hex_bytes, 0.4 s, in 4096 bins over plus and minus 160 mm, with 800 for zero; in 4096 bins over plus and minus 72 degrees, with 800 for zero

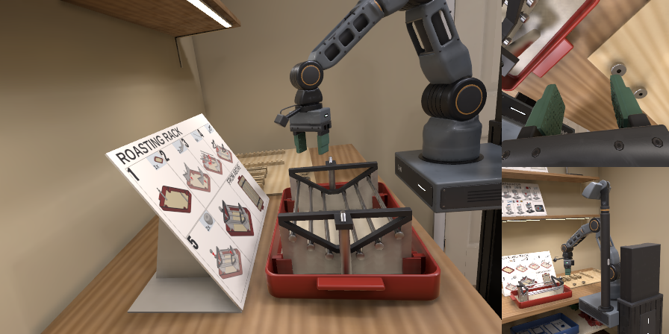R 139 198 786, 0 100 0, -74 0 67, 56. Base. Camera 332, -4 28 96, 99 14 0

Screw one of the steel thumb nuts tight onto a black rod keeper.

72B91D92F8047F564C663800800800
